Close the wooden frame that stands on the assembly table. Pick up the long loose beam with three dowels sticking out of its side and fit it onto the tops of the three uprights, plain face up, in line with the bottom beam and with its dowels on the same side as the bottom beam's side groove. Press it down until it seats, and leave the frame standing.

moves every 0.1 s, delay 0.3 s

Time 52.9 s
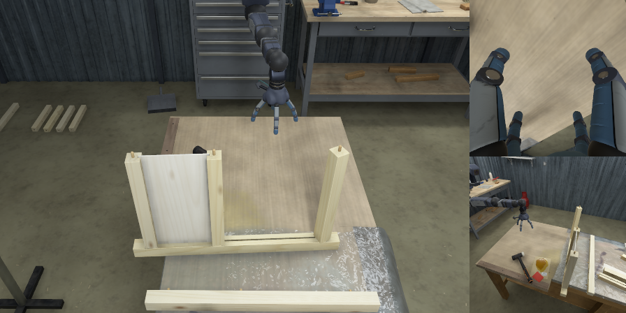C539 R532730592500600500600500499150t500414647i586500647m500586647r414500647e526674659

hold
R500502500500503500500t500504500i496500500m500496500r504500500e500510501
R500506502500508500500t500507500i493500500m500493500r507500500
R499511504500512500500t500510500i491500500m500491500r509500500
R499514504500514500500t500510500i490500500m500490500r510500500
R499515504500516500500t500508500i490500500m500490500r510500500
R500515504500517500500t500506500i489500500m500489500r511500500
R500515504500517500500t500505500i489500500m500489500r511500500
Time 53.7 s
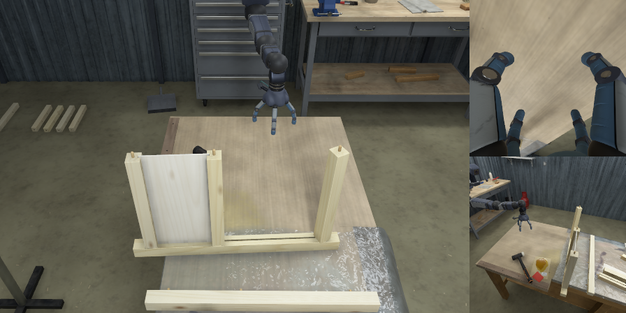C539 R532734593500600500598500483134t500425647i575500647m500575647r425500647e526685659

R500514504500516500500t500506500i489500500m500489500r511500500
R499514504501516500500t500507500i489500500m500489500r511500500
R499515503501517500500t500507500i496500500m500496500r504500500
R500513503500515500500t500508500i496500500m500496500r504500500
R500511503500512500500t500502500i499500500m500499500r501500500
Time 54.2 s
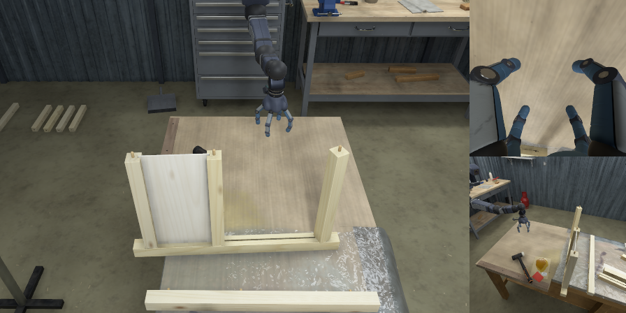C539 R532741595500600500590500456110t500434647i560500647m500560647r440500647e526694660

R500507502500508500500t500507500i482500498m500482498r518500498
R500503501500504500500t500499500i499500500m500499500r501500500
R500501500t500502500i502500500m500502500r498500500
Rt500506500i498500500m500498500r502500500
Rt500503500i503500500m500503500r497500500
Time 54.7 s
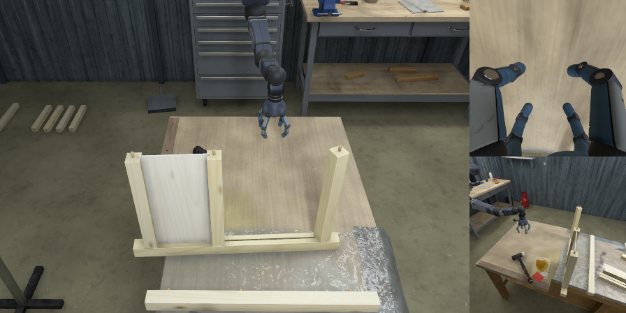C539 R532747597500600500577500437089t500444647i549500646m500549646r451500646e525700661

B502500500
B506500499
B512501499
B519501498
B525501498
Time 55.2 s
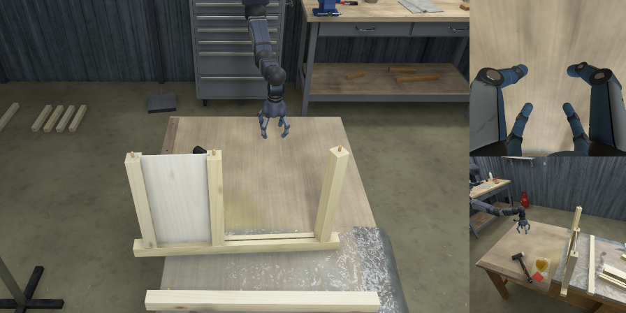C539 R532747596500600500577500436091t500446647i553500647m500553647r447500647e525700661

B530501497
B536502497
B541502496
B546502496
B551503496
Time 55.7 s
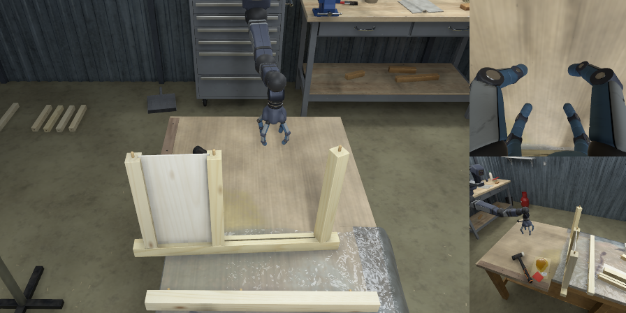C539 R531747584500600500577500436092t500446647i554500647m500554647r446500647e525700650

B555503495
B559503494
B562503494
B565503494
B568503494
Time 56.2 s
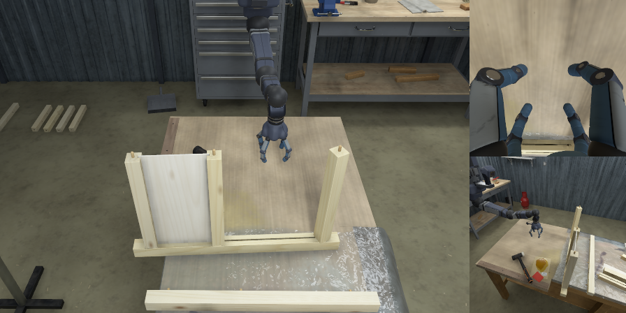C539 R529747556500600500576500434092t500446647i554500647m500554647r446500647e525700624

B570503494
B572503494
B572503493
B573503493
B573503493
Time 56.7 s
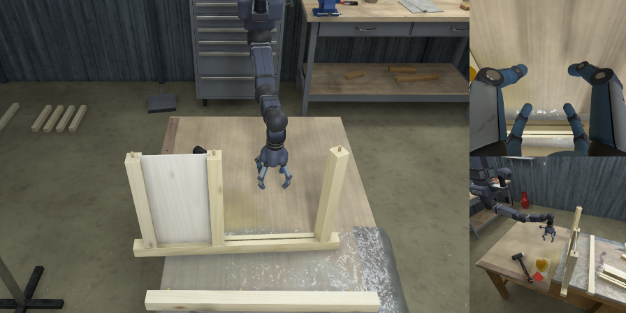C539 R526747519500600500574500433092t500446647i554500647m500554647r446500647e523700587

B572504494
B571504494
B569503494
B567503494
B565503494
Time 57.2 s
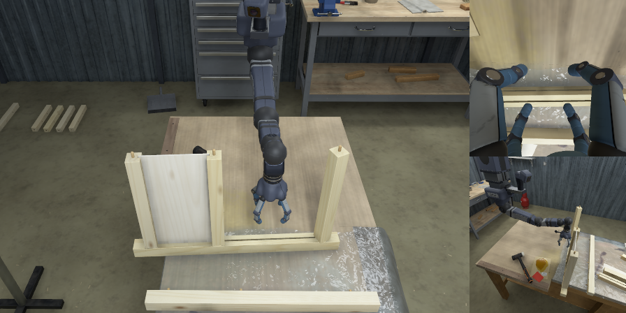C539 R521747475500600500572500431092t500446647i554500647m500554647r446500647e519700540

B562503494
B558502494
B554502495
B549502496
B545503496
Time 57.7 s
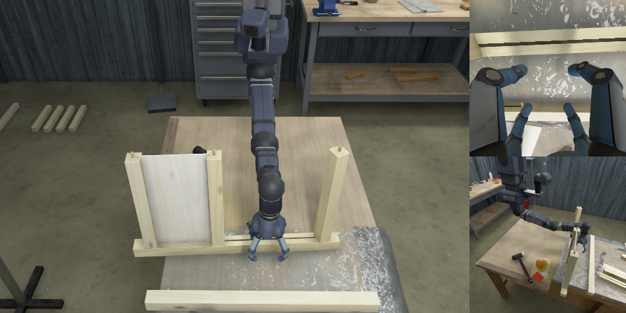C539 R516747440500600500571500429092t500446647i554500647m500554647r446500647e516700505

B540502496
B534502497
B529501498
B523501498
B517501498
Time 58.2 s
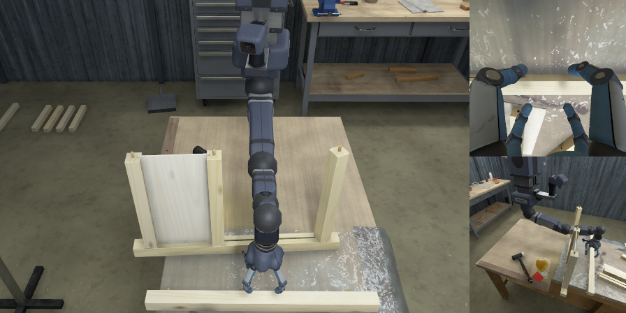C539 R512747418500600500570500428092t500446647i554500647m500554647r446500647e513700485

B511501499
hold
hold
hold
hold
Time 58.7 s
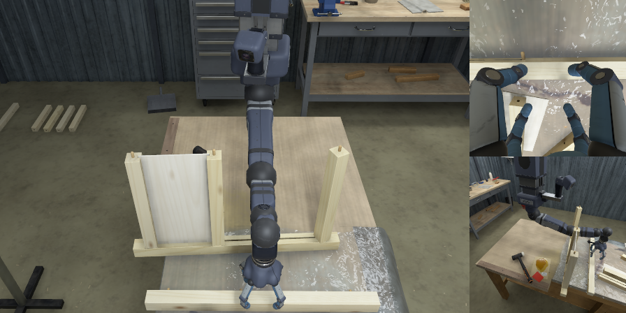C539 R510747408500600500569500428092t500446647i554500647m500554647r446500647e512700473

hold
R503507505
R505514509
R506522511500499500500
R505525508
R503527506
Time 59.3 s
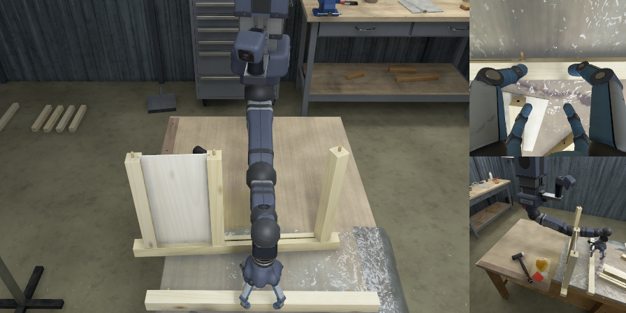C539 R511749410500600500569500428092t500446647i554500647m500554647r446500647e513705474

R501526502t500501500i498500500m500498500r502500500
R501522501t500505500i495500500m500495500r505500500
R500517500t500508500i492500500m500492500r508500500
R500513500t500510500i490500500m500490500r510500500
R500508500t500511500i489500500m500489500r511500500
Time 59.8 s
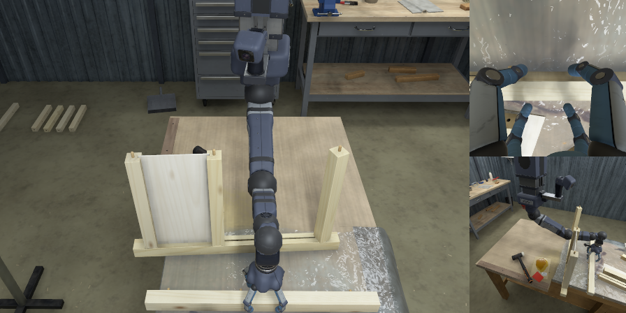C539 R513762413500600500570500428091t500446647i553500647m500553647r447500647e513714478

R500503500t500511500i488500500m500488500r512500500
R500501500t500511500i488500500m500488500r512500500
Rt500511500i488500500m500500499r500500499
Rt500504498i496501498m501495498r505499498
Rt500508496i490502495m502486495r514498495
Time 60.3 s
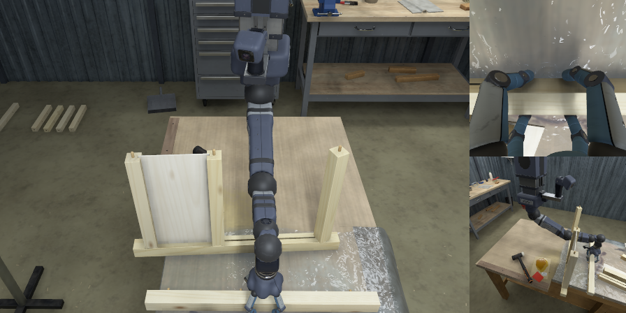C539 R513767413500600500570500428062t500462647i539500647m500540647r460500647e513715479

Rt500512494i484502493m503476492r524497492
Rt500514495i482503494
Ri483504494m504480494r520495494
Rt500514495i484506494m506482494r518493494
Rr518492494
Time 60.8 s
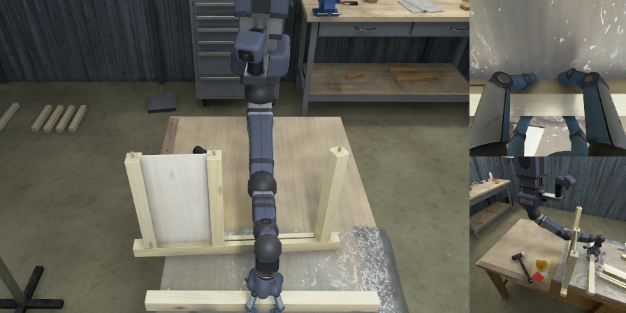C539 R513767413500600500570500428055t500465646i534498646m497536646r464504646e513716479

Ri484507494m507482494r518491494
hold
Ri484508494m508482494r518489494
hold
R500498499
Ri484509494m509482494r518488494
hold
Ri484510494m510482494r518486493
hold
Ri484511494m511482494r518486493
R500495500
R500490500
R500483499i484512494m512482493
R500475499
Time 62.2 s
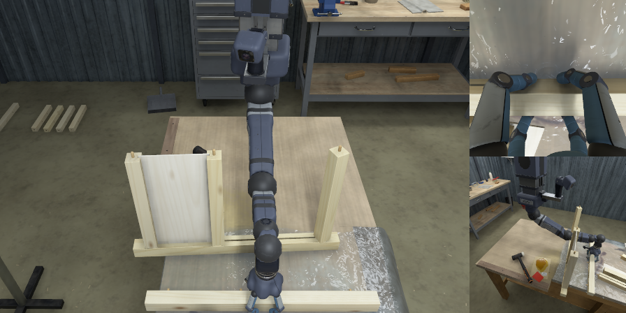C539 R513767413500600500570500428054t500465646i533497645m497535646r465503646e513715479

R500465497
R500458493499500500500
R500453488i484513493m513482493
R500452487
R500450487499500500500
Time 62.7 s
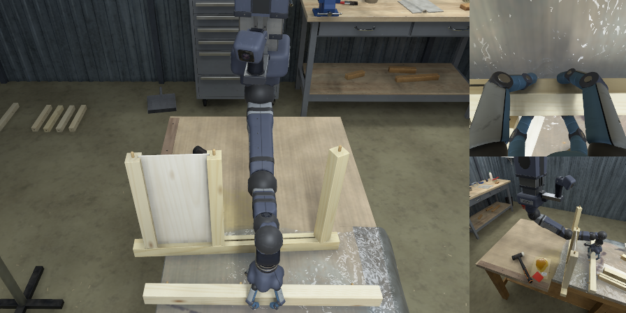C539 R513757412500600500570500428054t500465646i533498646m497535646r465503646e513711477

R500449490
R500449493499500500500
R500448495
R500449499499500499500
R500448501498500499500
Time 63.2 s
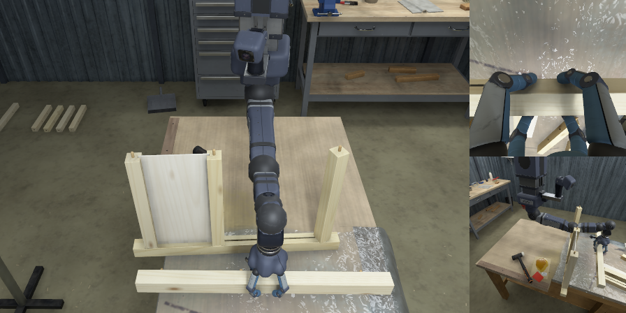C539 R513728406500600498570499428054t500465646i533498646m497535646r465503646e513684470

R500449504
R500448507499500500500
R500451510499500500500
R500456512499500500500e500460513
R500462512e500458517
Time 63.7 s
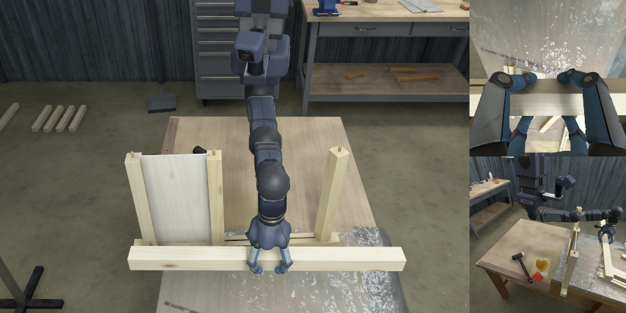C539 R513701406500600496570497428054t500465646i533498646m497535646r465503646e513657473

R500469511499500500500e500466515
R500479508e500482509
Re500494504
hold
R500499500
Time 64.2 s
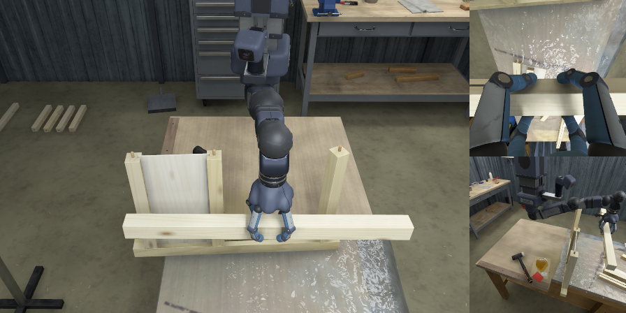C539 R513682412500600494570496428054t500465646i533498646m497535646r465503646e513641479

hold
hold
R500497500e500497501
R500491500e500494499
R500482500e500487499
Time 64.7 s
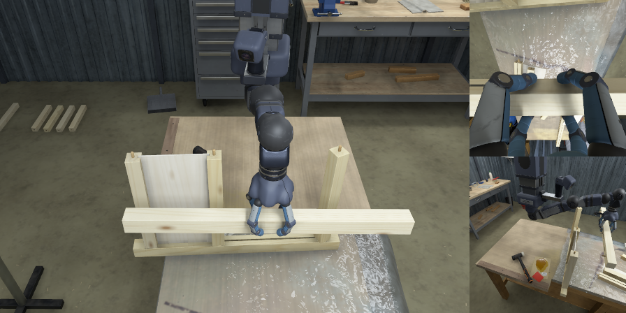C539 R513680413500600494570496428054t500465646i533498646m497535646r465503646e513639479

R500476500e500487497
R500472500e500483498
R500474500e500479500
R500476500e500477500
R500477500e500478500
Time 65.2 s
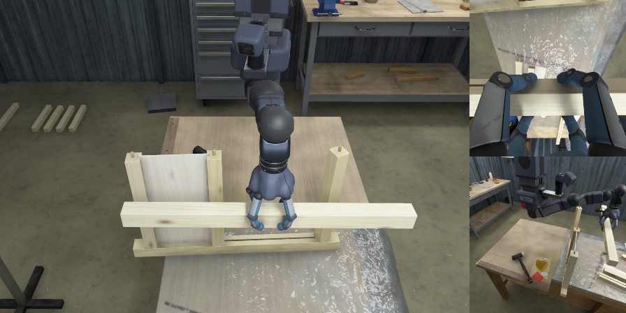C539 R513673413500600494570496428054t500465646i533498646m497535646r465503646e513635479

R500476500e500477501
R500478500e500478500
R500484499e500474503
R500492500e500480504
hold
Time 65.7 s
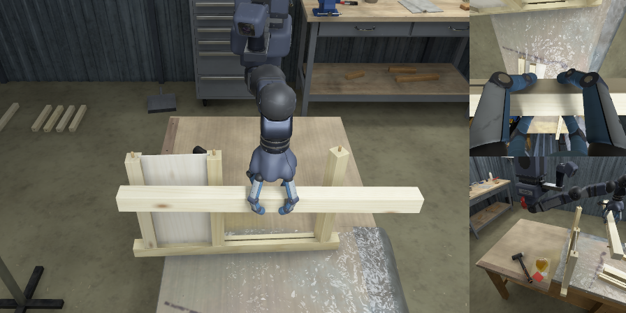C539 R513660413500600494570496428054t500465646i533498646m497535646r465503646e513623479

hold
R500497500
hold
hold
B494497501
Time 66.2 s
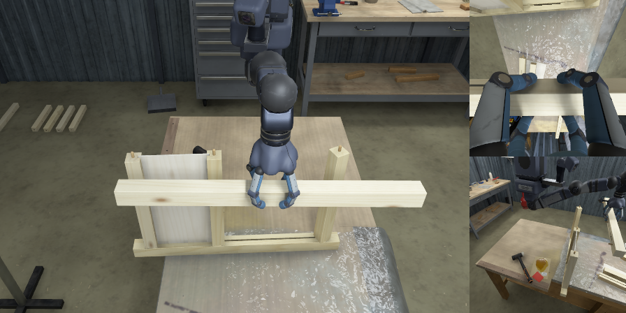C539 R513657413500600494570496428054t500465646i533498646m497535646r465503646e513616479

B485490502
B473482504
B463476506
B455471508
B451468508
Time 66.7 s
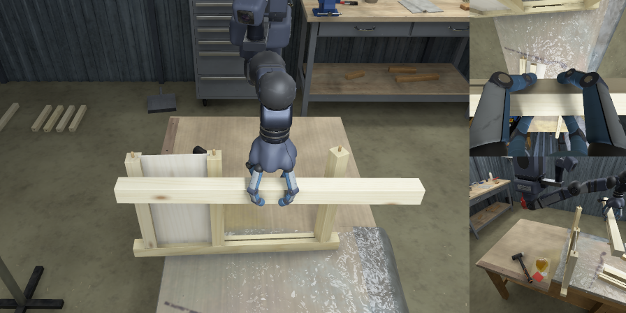C539 R512657417500600494570496429054t500465646i533498646m497535646r465503646e511617486

B449466508
B449467508
B453469508
B460473507
B468479505
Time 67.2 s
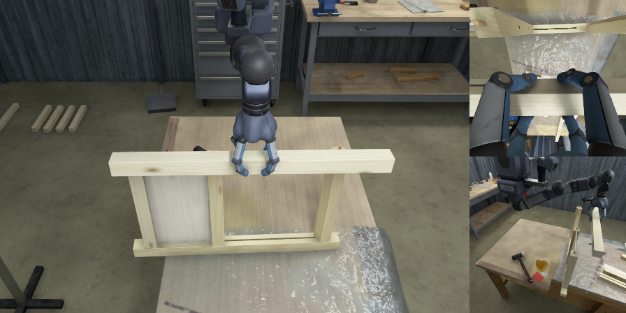C539 R503657441500600494572496430054t500465646i533498646m497535646r465503646e502617508

B478486504
B490494502
hold
hold
hold
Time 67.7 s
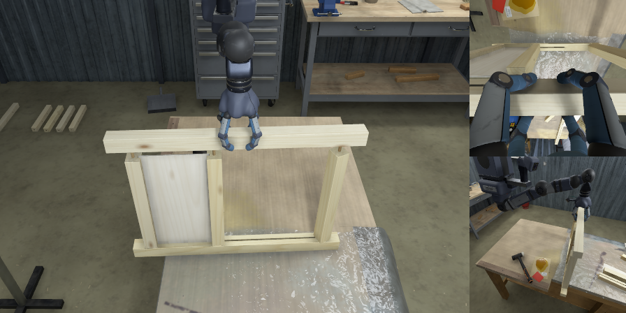C539 R495657463500600494573496432054t500465646i534498646m497535646r465503646e492616530

hold
hold
R500500500
R500502501501500500500
R500504501
R500505501502500500500
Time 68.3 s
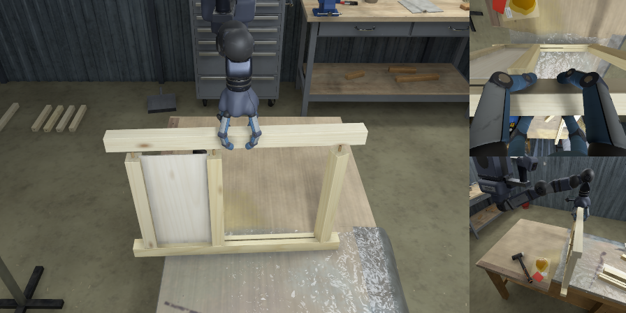C539 R495657463500600494573496432054t500465646i534498646m497535646r465503646e492617530

R500505501
R500506500
R500503500501501499500
R500503500
R500503500501500500500
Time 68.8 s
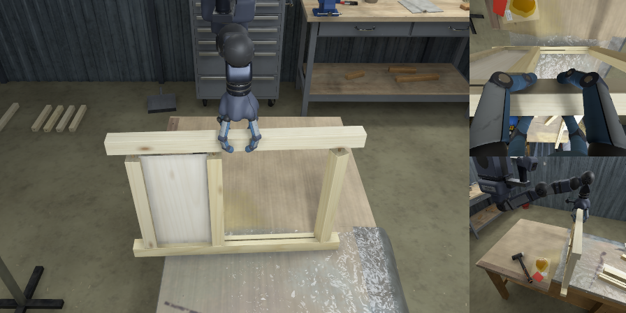C539 R495660464500600497573498432054t500465646i534498646m497535646r465503646e492617530

R500502500
R500502500
R500501500
R500502500501500500500
R500502500
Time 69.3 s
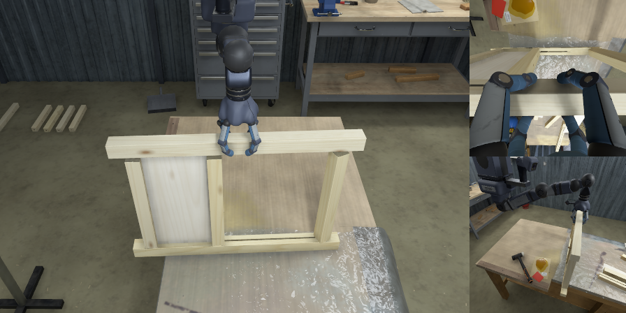C539 R495663464501600498573498432054t500465646i534498646m497535646r465503646e492619529

R500502500
hold
hold
R500499500
hold
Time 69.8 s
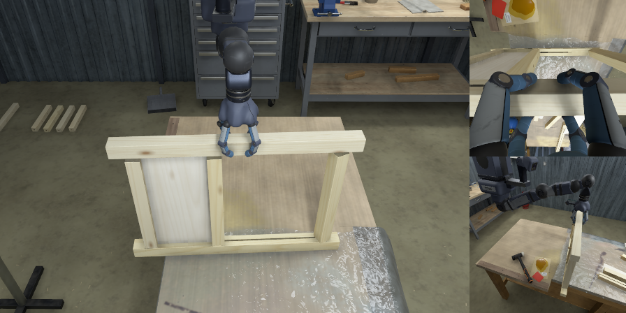C539 R495663464500600499573499432054t500465646i533498645m497535646r465503646e492620528

hold
hold
R500498500
hold
hold
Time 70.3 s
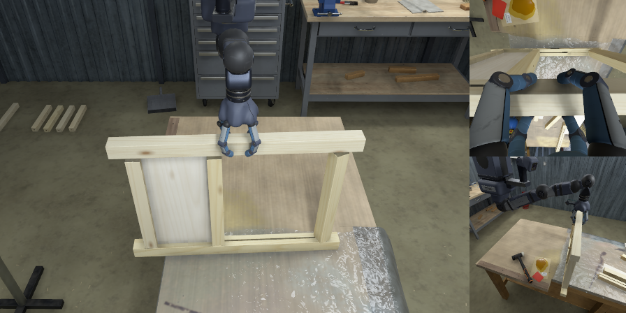C539 R495663464500600499573499432054t500465646i533498645m497535646r465503646e492622528

hold
R500500500t499510497i488508496m509486496r513490496
Rt500503499i497503499m503496499r504497499
Rt500499500i501500500m500501500r499500500
hold
Rt500499500i501501500m501501500r499499500
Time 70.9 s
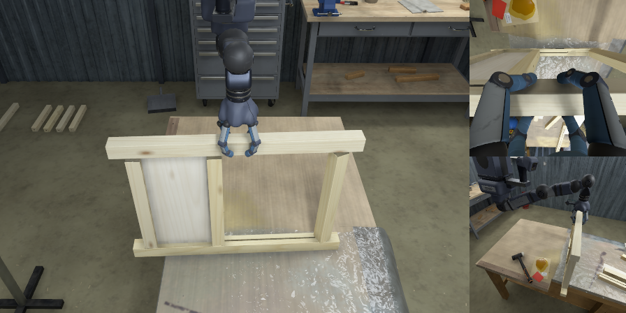C539 R495663464501600499573499432055t500465646i534498646m497536646r465504646e492621528

Rt500499500i501501500
Rt500497500i503501500m501503500r497499500
Rt500492500i509502500m503508500r492497500
Rt500489500i513503500m503511500r488496500
Rt500493500i509502501m502507500r493497501
Ri504501501m501503500
hold
R501499500t500498500i502500500m501503500r498499500
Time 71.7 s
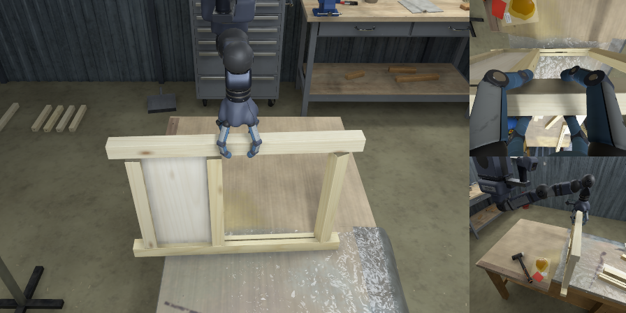C539 R495663464501600499573499432076t500454646i545499646m499545646r454501646e492621528

R503496499498499500500t500494500i506500500m501506500r494500500
R506492498497499500500t500491500i509500500m500509500r491500500
R514487500496500500500t500490500i511500500m500511500r489500500
R523484501496500500500t500492500i509500500m500509500r491500500
R533482501495500499500
R541485502495500498500m500503500
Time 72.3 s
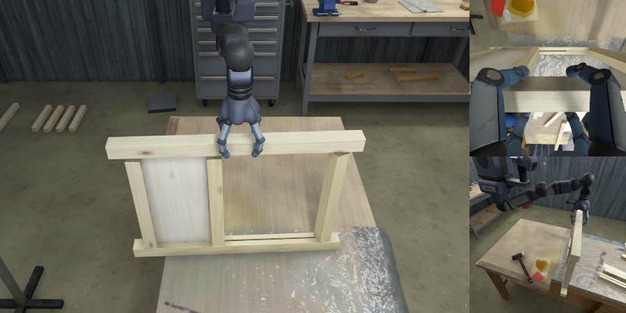C539 R497661463501600496574497432092t500445647i554500647m500553646r446500647e494616530

R545485503495500498500
R546487503495500498500
R547488502494500497500
R547489501493499496500
R547492497491496496500
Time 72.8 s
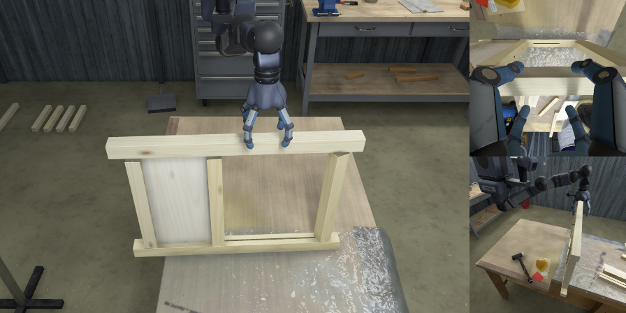C539 R515652464502599488573490433105t500439647i560500647m500561646r439500647e502613533

R547494492489493496500
R547495492488491496500
R547495493488491496500
R548493496489492496500
R547493498489492495500
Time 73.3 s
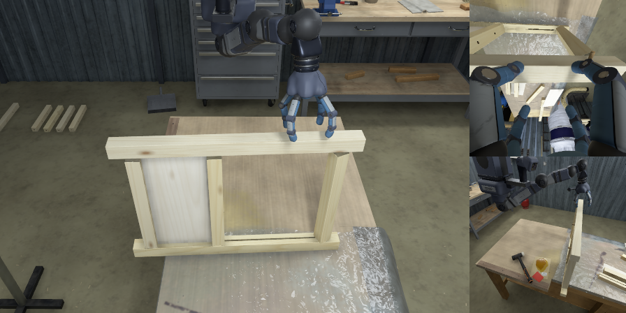C539 R541647462509596473576476440105t500439647i561500647m500561646r439500647e513612537

R545493502490492494500
R541494504491492494500
R534495505492494495500
R525496504494496497500
R513497502497497498500
